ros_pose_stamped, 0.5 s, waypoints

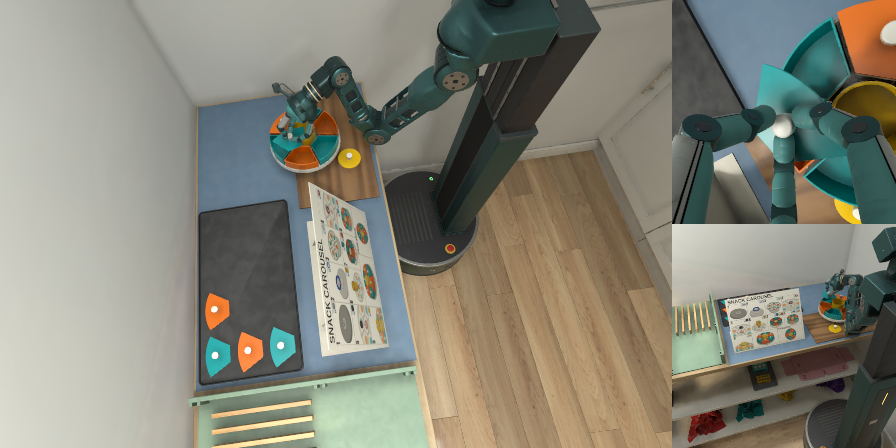R 537 -31 164, 47 13 -87, -79 -38 -48, 16, tips 0 -17 152, 14 8 153, -13 8 152. Base. Camera 434 668 1117, 1 -37 -93, -99 14 -6
pose: {position: {x: 0.5369, y: -0.0315, z: 0.1640}, orientation: {x: -0.813, y: 0.525, z: -0.167, w: 0.187}}
gripper: {position: 0.0157}
thumb: {thumb_x: 0.0000, thumb_y: -0.0168, thumb_z: 0.1524}
index: {index_x: 0.0140, index_y: 0.0081, index_z: 0.1527}
middle: {middle_x: -0.0135, middle_y: 0.0078, middle_z: 0.1521}
base: {forward: 0.0000, left: 0.0000, turn_left: 0.000}

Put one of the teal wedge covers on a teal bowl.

pose: {position: {x: 0.4923, y: -0.1499, z: 0.1574}, orientation: {x: -0.701, y: 0.666, z: -0.206, w: 0.147}}
gripper: {position: 0.0007}
thumb: {thumb_x: 0.0000, thumb_y: -0.0086, thumb_z: 0.1489}
index: {index_x: 0.0036, index_y: -0.0004, index_z: 0.1467}
middle: {middle_x: -0.0055, middle_y: 0.0013, middle_z: 0.1476}
